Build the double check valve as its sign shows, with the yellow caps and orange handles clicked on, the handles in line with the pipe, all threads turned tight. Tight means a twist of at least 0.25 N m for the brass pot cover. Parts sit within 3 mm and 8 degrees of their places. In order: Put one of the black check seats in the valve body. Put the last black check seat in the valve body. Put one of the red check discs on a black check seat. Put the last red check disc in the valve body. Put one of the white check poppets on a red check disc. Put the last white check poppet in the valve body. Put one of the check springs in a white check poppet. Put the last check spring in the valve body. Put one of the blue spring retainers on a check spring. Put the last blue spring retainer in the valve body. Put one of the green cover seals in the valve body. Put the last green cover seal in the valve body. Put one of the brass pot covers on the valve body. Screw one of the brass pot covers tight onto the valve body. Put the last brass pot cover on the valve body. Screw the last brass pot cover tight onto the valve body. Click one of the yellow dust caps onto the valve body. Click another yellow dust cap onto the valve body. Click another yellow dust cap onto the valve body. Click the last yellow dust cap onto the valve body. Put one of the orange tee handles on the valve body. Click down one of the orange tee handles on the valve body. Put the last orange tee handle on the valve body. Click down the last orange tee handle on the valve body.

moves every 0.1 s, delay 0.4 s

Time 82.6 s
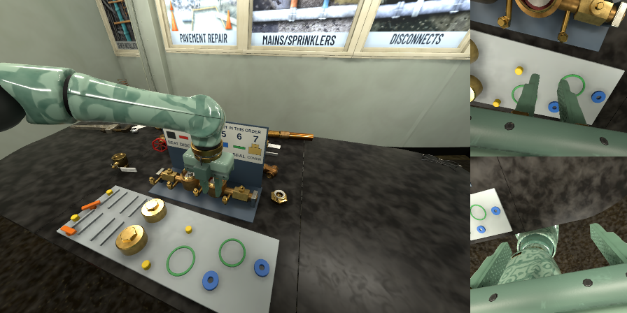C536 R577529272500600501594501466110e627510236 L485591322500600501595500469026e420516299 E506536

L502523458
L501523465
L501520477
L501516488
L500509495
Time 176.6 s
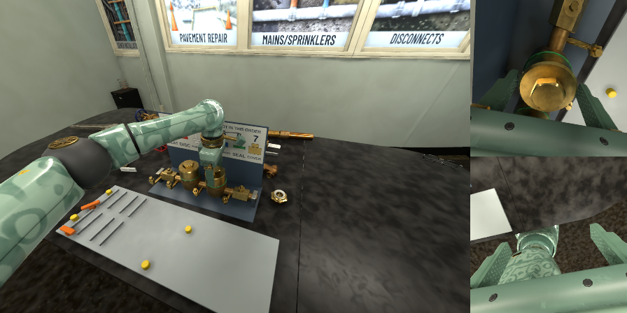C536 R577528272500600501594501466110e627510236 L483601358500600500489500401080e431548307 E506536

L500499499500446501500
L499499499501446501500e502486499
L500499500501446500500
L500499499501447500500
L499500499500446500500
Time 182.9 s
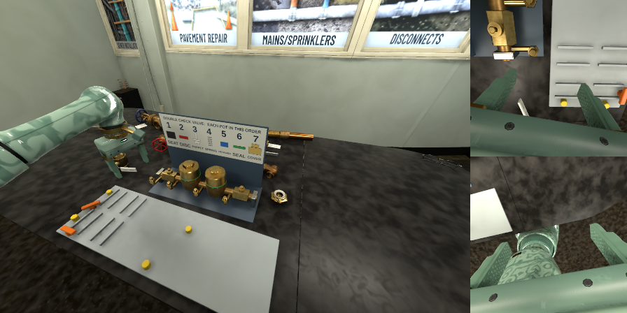C536 R577529272500600501594501466110e627510236 L411594358501600500450500414085e390550290 E506536

L473519500501494501500
L486516500
L495509500
L499502500
hold
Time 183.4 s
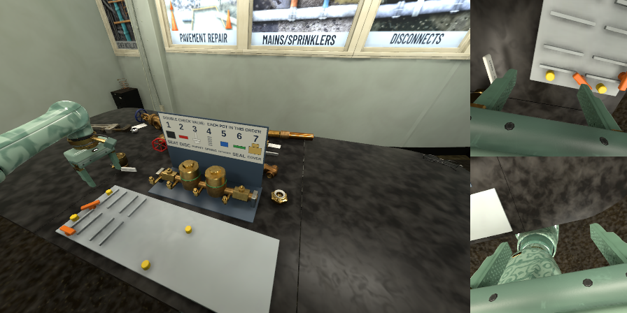C536 R577528272500600501594501466110e627509236 L384604358501600500468500405085e386552286 E506536

hold
L500500499500500500460
L500501499500500500460
L500501499500500500460
L500501500500500500479
L499501500
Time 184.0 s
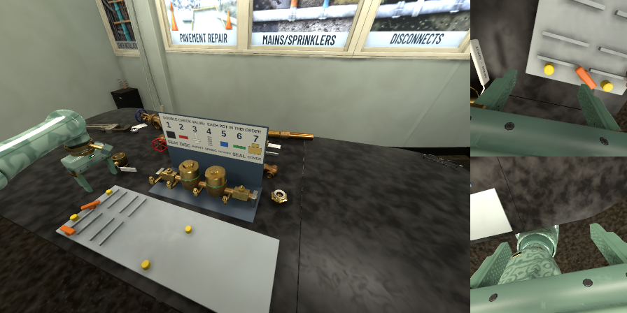C536 R577528272500600501594501466110e627509236 L380609358500600500469500405085e387554286 E506536

L499503499
L500513499
L500523499
L500524500
L500519500
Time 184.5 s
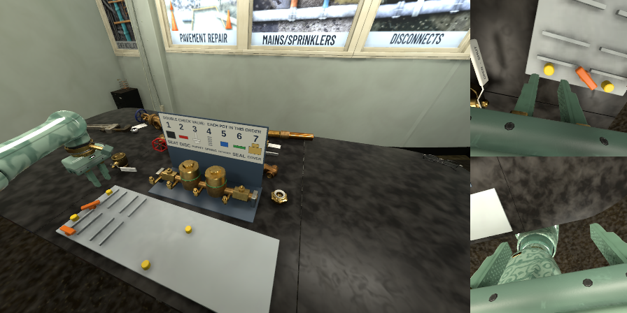C536 R577528272500600501594500466110e627509236 L380610358500600500470500405028e387555286 E506536

L500513499
L500508499
L500504500
L500501500
hold
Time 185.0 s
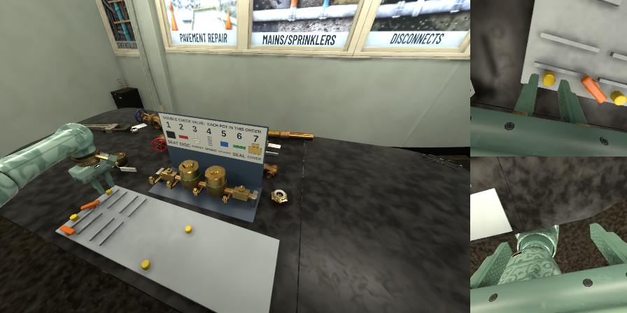C536 R577528272500600501594501466110e627509236 L380621358500600500470500405028e388560286 E506536

hold
L500499499500500500480
hold
hold
hold
hold
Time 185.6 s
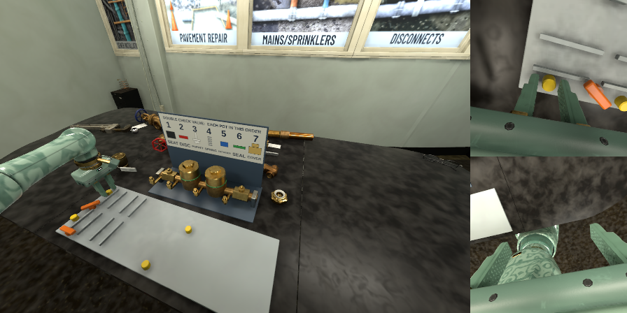C536 R577528272500600501594501466110e627509236 L380622358500600500470500405028e389560286 E506536

hold
L500484500
L501467500500499500500
L506456500500493500500
L513451501500486500500
L524456502500483500500e501479504
L536464503500483500500e504480505
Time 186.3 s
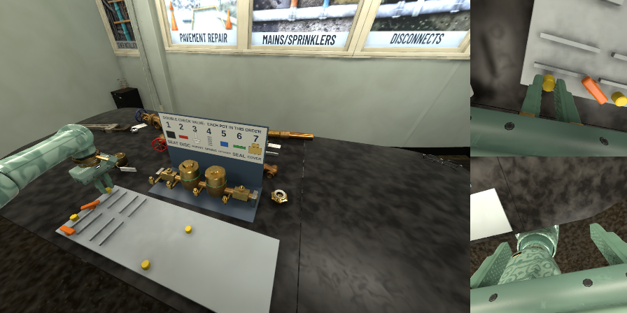C536 R577528272500600501594500466110e627509236 L380618358500600500470500405018e388559286 E506536

L544473504499483500500
L548480504499483500500
L550482504500483500500
L549485504500482500500
L543500503500482500500
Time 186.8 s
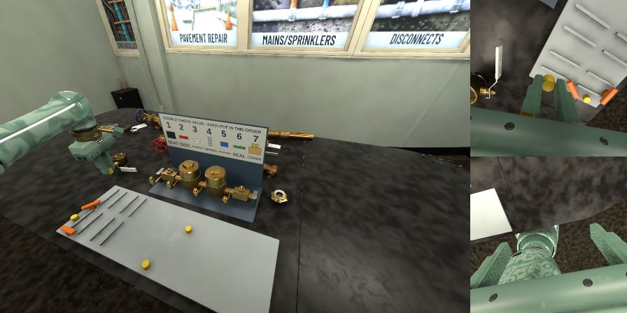C536 R577529272500600501594500466110e627510236 L393595359500600501497501400018e387549287 E506536

L535516503500484499500
L520522502500490499500
L507520500
L501511499
hold
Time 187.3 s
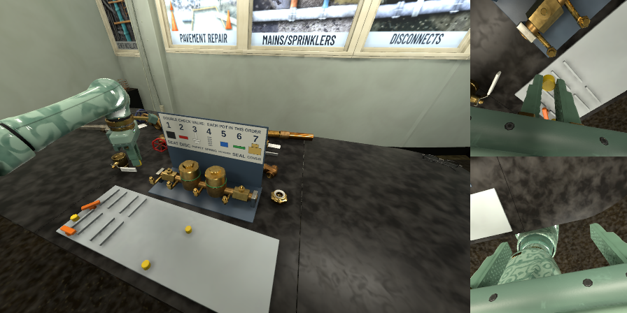C536 R577528272500600501594501466110e627510236 L419591362499600500530500405018e395544294 E506536

hold
L499510500
L498520501
L499520501
L500513500
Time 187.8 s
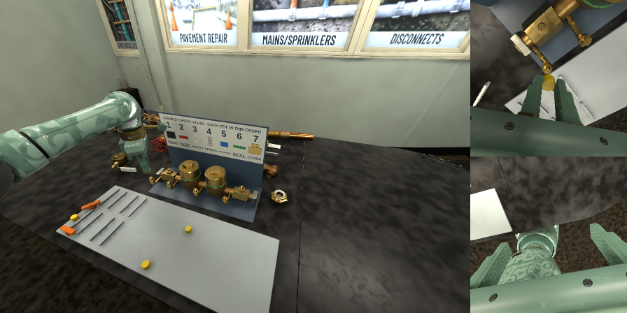C536 R577528272500600501594501466110e627510236 L422598362500600500535500406018e397548295 E506536

L500507499
L500503500
hold
hold
hold
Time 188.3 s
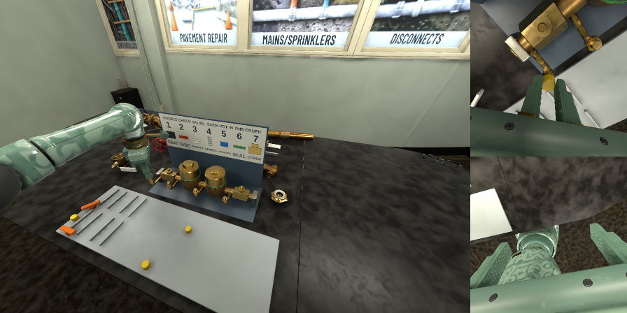C536 R577528272500600501594501466110e627510236 L422606362500600500535500406018e397552295 E506536

L500499499
L500500499
L500502500
L500505500
L500506500
L500506500
L500507499
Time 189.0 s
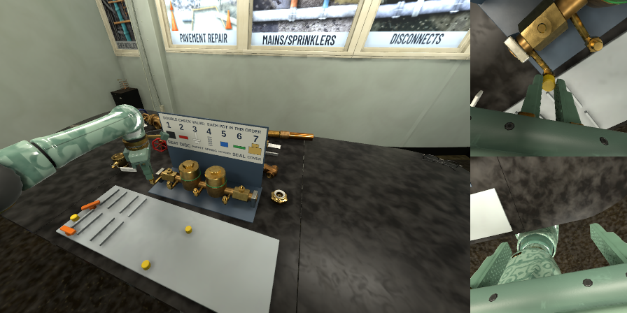C536 R577528272500600501594501466110e627510236 L422607363500600500535500406018e398552295 E506536

L500508499
L499508500
hold
hold
hold
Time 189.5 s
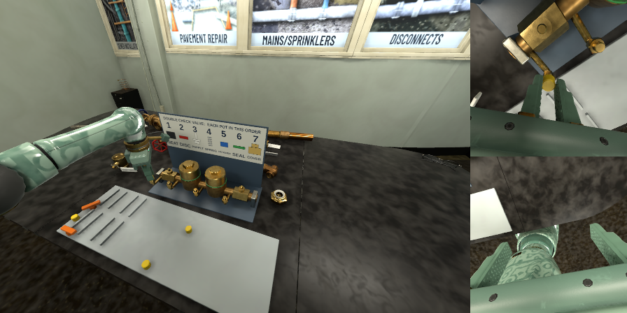C536 R577529272500600501594501466110e627510236 L422608363500600500535500406018e398553295 E506536

L500504500
L499500500
L500498500
L500497500
hold
hold
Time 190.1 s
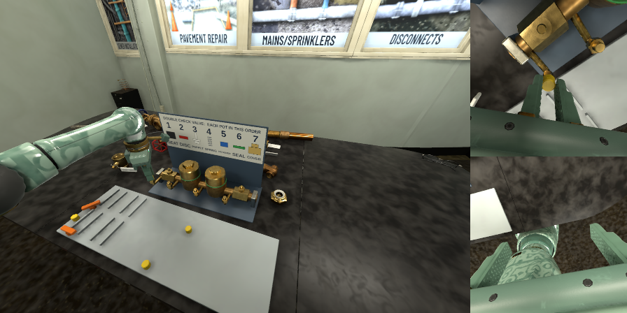C536 R577529272500600501594501466110e627510236 L422608363500600500535500406018e398553295 E506536

L499498500501500500510
L499499500
L500501499
hold
hold
hold
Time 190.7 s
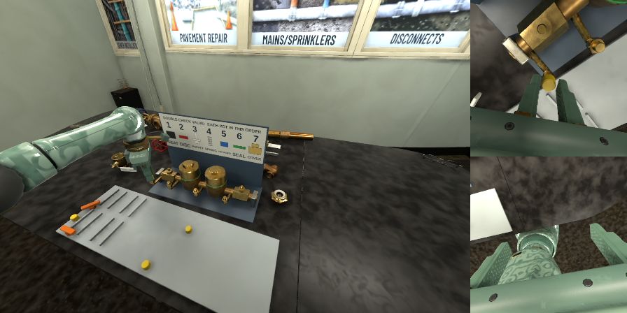C536 R577528272500600501594501466110e627510236 L422608363500600500535500406028e398553295 E506536

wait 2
L500485499
L501469498500499500500
L502459491500493501500
L504457482500486501500
L508466470500483500500e481476486
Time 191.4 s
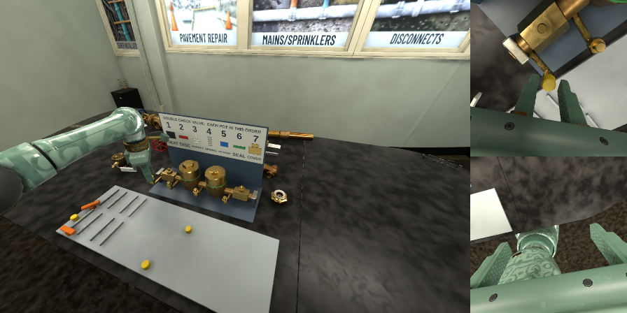C536 R577528272500600501594500466110e627510236 L422608362500600500535500406028e397553294 E506536

L511480459499483500500
L512493452499483500500
L513502450499483499500
L513508450499483499500
L513511451499484500500
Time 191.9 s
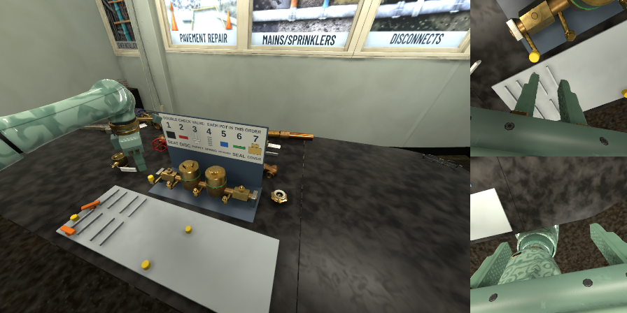C536 R577528272500600501594501466110e627510236 L425588353500600501553501415028e392542291 E506536

L513514451499484500500
L513516452499483499500
L513520452499483499500
L512522455499483500500
L511524459499483500500
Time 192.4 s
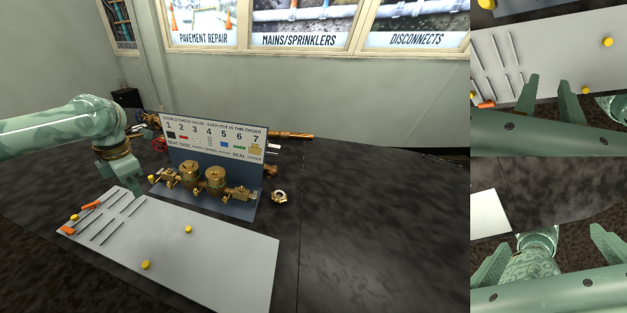C536 R577528272500600501594501466110e627510236 L433591323499600501579501439028e378540277 E506536

L510524465499484499500
L506521476499491499500
L504517486
L502509494500500500500
hold
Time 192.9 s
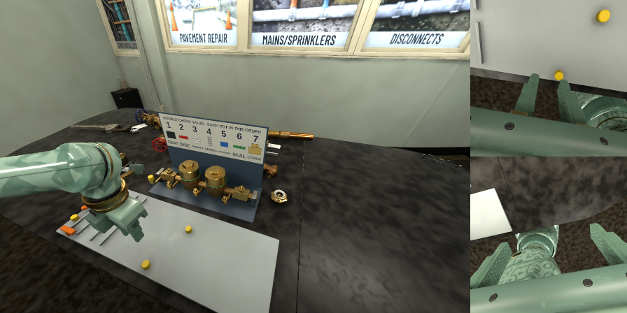C536 R577528272500600501594501466110e627510236 L439604301500600501594500467028e374544271 E506536

L500500500
hold
hold
hold
L504501497
L508506495
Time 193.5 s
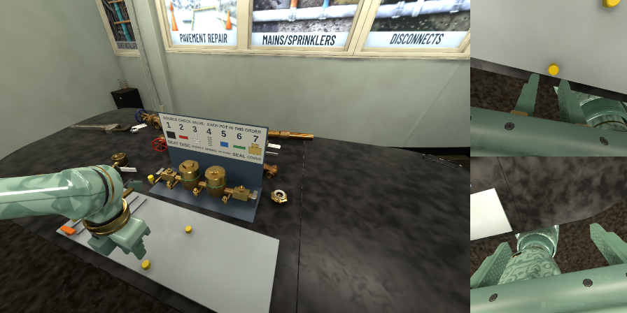C536 R577528272500600501594501466110e627510236 L440609297500600500595500469028e374546271 E506536

L506519497
L501530499
L499530499
L500524499
L500517499
L500511499
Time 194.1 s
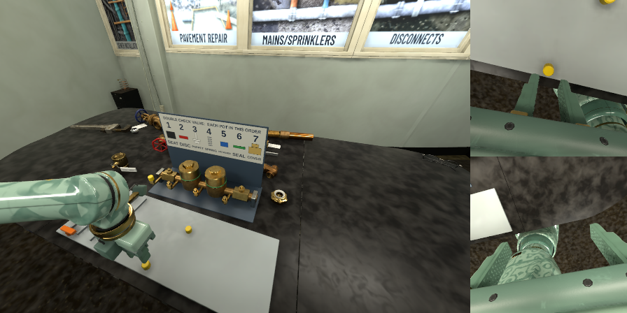C536 R577529272500600501594501466110e627510236 L443613296500600500595500469028e375547273 E506536

L500505500
hold
hold
L500501500500500500480
L500500500
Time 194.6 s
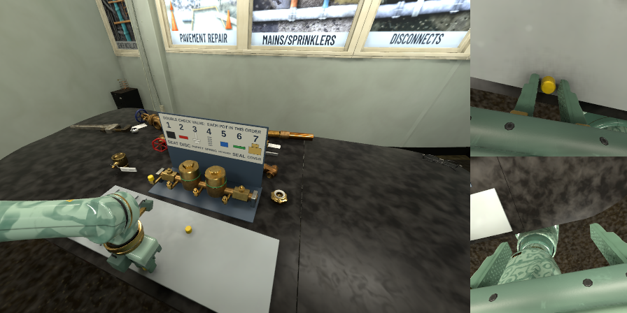C536 R577528272500600501594501466110e627510236 L442625296500600500595500469027e376553274 E506536

hold
hold
hold
hold
L500486500
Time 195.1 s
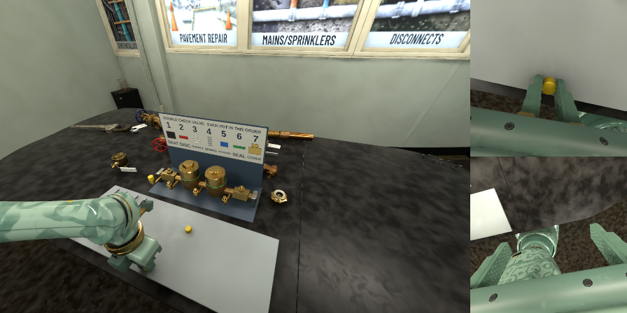C536 R577528272500600501594501466110e627510236 L443625296500600500595500469017e376553274 E506536

L499470501500499500500
L499460506500497500500
L500456512500496501500
L500459522499495501500
L499465532499494500500
L498475540500494500500e511485513
L499483545501495500500
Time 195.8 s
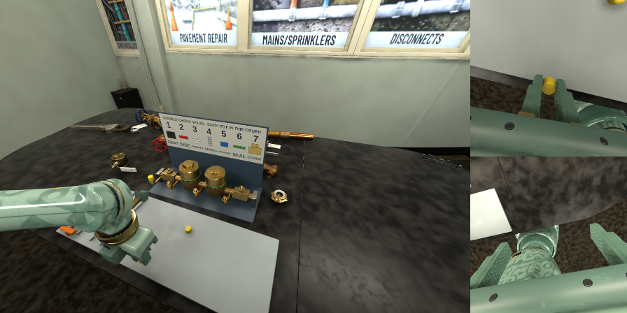C536 R577528272500600501594500466110e627510236 L442614297501600501596500471017e375548273 E506536

L499486547501495500500
L498488548501494500500
L498488549501494501500
L499488549501495501500
L498491549501495500500
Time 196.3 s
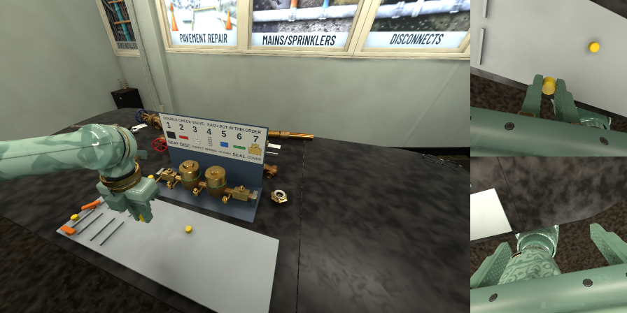C536 R577529272500600501594500466110e627510236 L442597318500600500598500482017e382539281 E506536

L498496546501494500500
L498508540501494501500
L499520530501495501500
L499523518502497500500
L499519507
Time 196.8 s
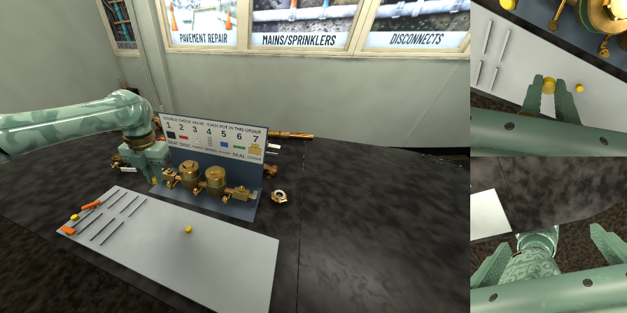C536 R577529272500600501594500466110e627510236 L441591343500600499600500492017e392537290 E506536

L500511501
hold
L500501499
hold
hold
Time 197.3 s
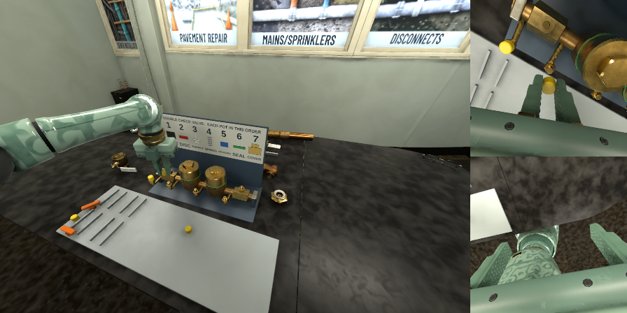C536 R577529272500600501594500466110e627510236 L440599357500600500600500499017e400542296 E506536

hold
L501511500
L502521499
L501521499
L500514499500500500500
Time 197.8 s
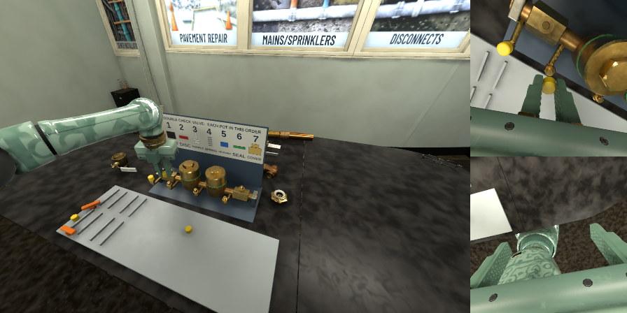C536 R577529272500600501594500466110e627510236 L440600357500600500600500499017e400543297 E506536

L500508499
L500503500
hold
hold
hold
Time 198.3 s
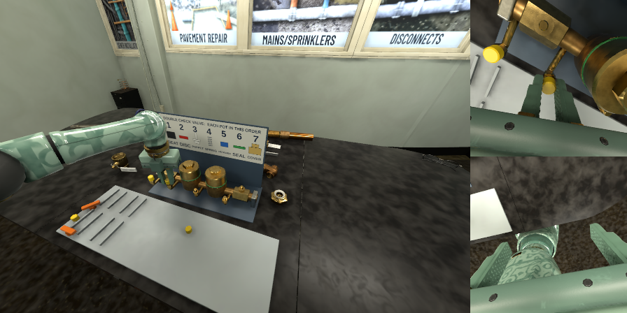C536 R577529272500600501594501466110e627510236 L441609357500600500600500499017e401547297 E506536

L500502499
L500505500
L500507500
L500508499
L500510499
L501511499
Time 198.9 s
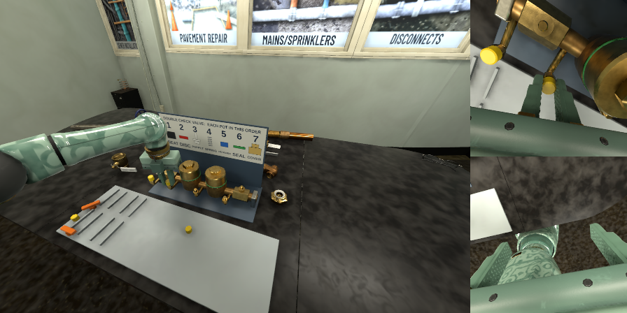C536 R577529272500600501594501466110e627510236 L441610357500600500600500499017e401548297 E506536

hold
hold
L500505499
L500501499
L501499499
L501497499
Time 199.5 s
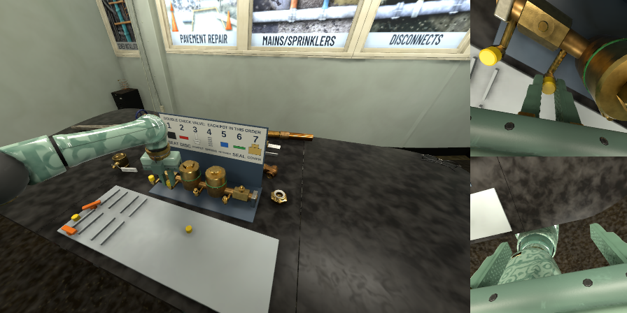C536 R577529272500600501594501466110e627510237 L440611357500600501600500499017e401549298 E506536

hold
hold
L501498500500500500510
L501499500
hold
L499501499
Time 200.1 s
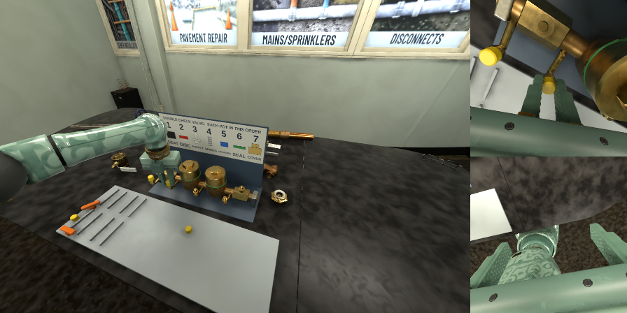C536 R577529272500600501594500466110e627510236 L441610356500600500600500499017e401548297 E506536

hold
hold
hold
hold
L500485500
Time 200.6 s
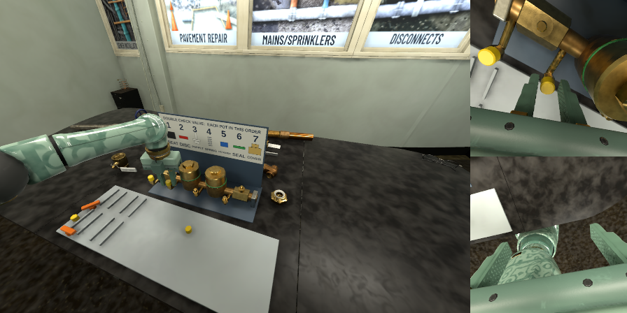C536 R577529272500600501594500466110e627510236 L441611357500600500600500499027e401548297 E506536

L499469499
L494459497
L487456495500499500500
L475463491500498500500
L464474486500498500500
L457486483
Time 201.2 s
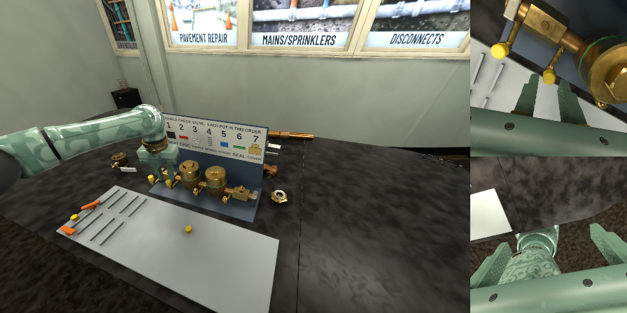C536 R577529272500600501594501466110e627510236 L440602356500600500600500499027e400545297 E506536

L455496482499499500500
L454503482499498500500
L454507482
L453510481500499500500
L455511482500498500500
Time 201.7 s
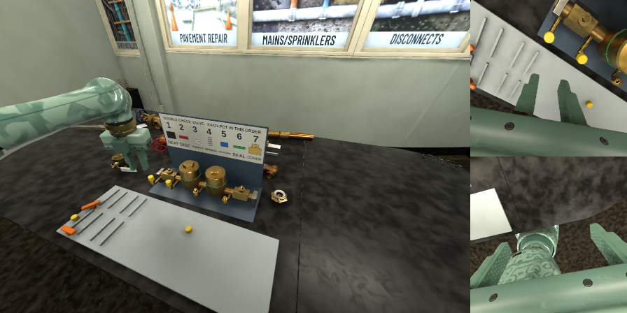C536 R577529272500600501594501466110e627510236 L422587350500600501600500502027e389537288 E506536

L456513482
L456516483499499500500
L457518483499498500500
L457520483
L462521485500499501500
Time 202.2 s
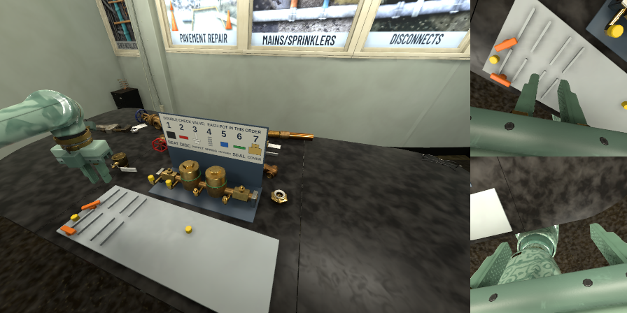C536 R577529272500600501594501466110e627510236 L397592340500600501600500505027e375541273 E506536

L468522487500498501500
L478520491
L489515496
L496508498
L499503499
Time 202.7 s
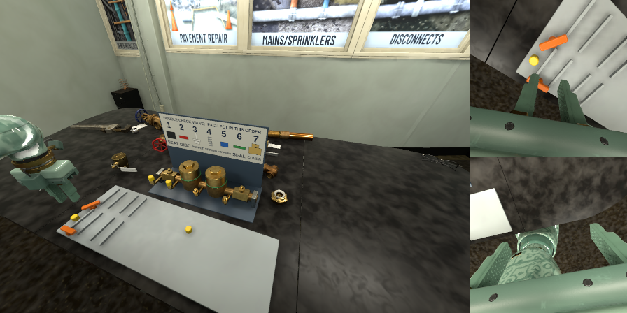C536 R577529272500600501594501466110e627510236 L374603331500600500600500507027e368546260 E506536

hold
hold
L498513503
L497525505
L498526504
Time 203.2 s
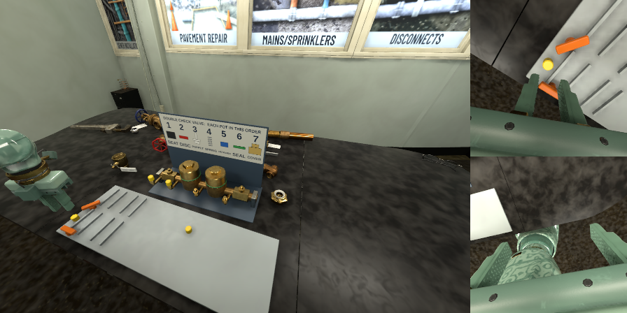C536 R577529272500600501594501466110e627510236 L369609329500600500600501508027e367547258 E506536

L499521501e502502504
L500515500
L500509500
L500505499
hold
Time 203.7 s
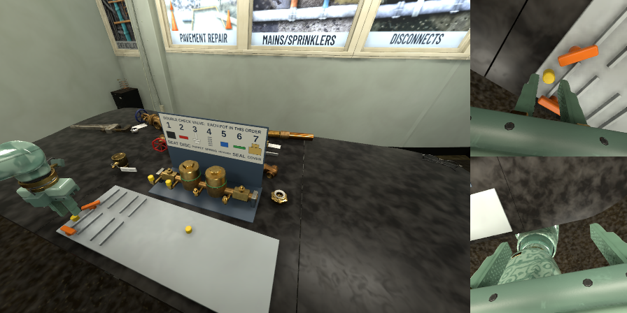C536 R577529272500600501594500466110e627510236 L368619331499600499600501508027e368549260 E506536

hold
L500499499501500499480
hold
L500500500500500500500
hold
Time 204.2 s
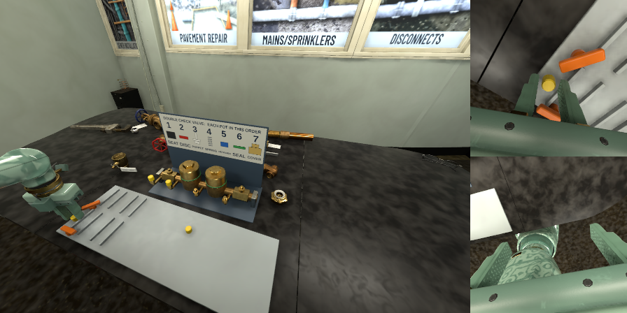C536 R577529272500600501594500466110e627510236 L368623331499600500600501508027e369550261 E506536

hold
hold
L501484500
L502468500
L508458501500501500500
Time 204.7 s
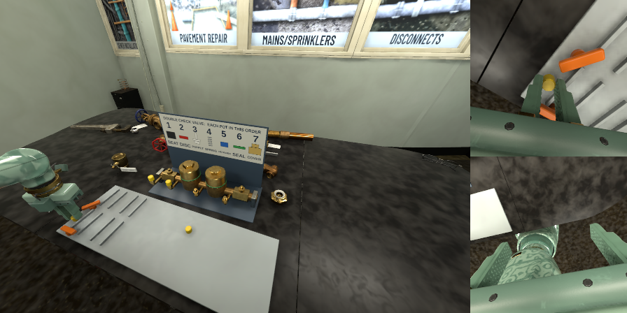C536 R577529272500600501594501466110e627510236 L368623331500600500600500508017e368550261 E506536

L515454502
L526458504499501500500
L536466506499501500500
L542475508500501500500
L547481508500502500500
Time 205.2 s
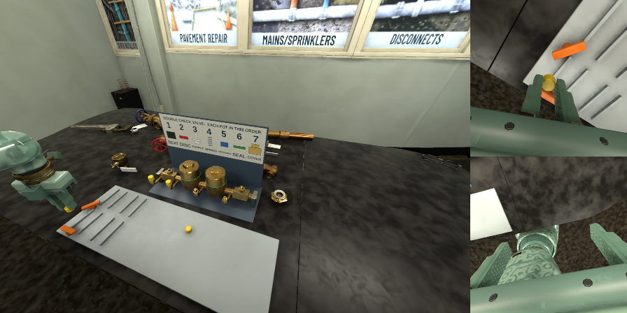C536 R577529272500600501594500466110e627510236 L372606331500600501600500508017e368546259 E506536

L549484508e511488520
L549485508e513488522
L549486508500501499500
L549489508500502500500
L550490509
